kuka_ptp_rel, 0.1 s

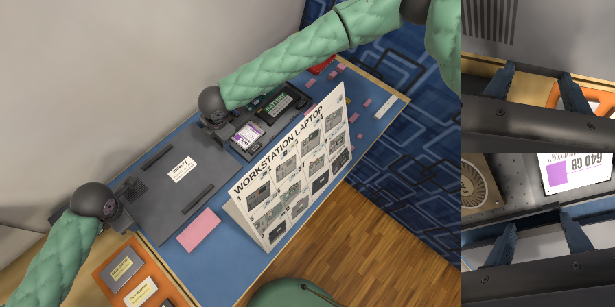R joints 89 47 -118 104 82 -62 150, 728 -256 30, -1 1 -100, -100 2 1, 59. L joints 59 37 -77 102 64 -88 -28, 730 115 31, 0 0 -100, -100 1 0, 59. Torso joints 798. Base. Camera 401 -7 793, 31 -29 -90, -71 -70 -2

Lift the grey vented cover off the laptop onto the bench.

R: PTP_REL {A1 0.05, A2 -0.12, A3 -0.04, A4 -0.03, A5 -0.05, A6 -0.21, A7 0.17}
R: GRIP(80.3)
L: PTP_REL {A1 0.06, A2 -0.01, A3 -0.04, A4 0.14, A5 -0.20, A6 -0.03, A7 0.04}
L: GRIP(80.3)
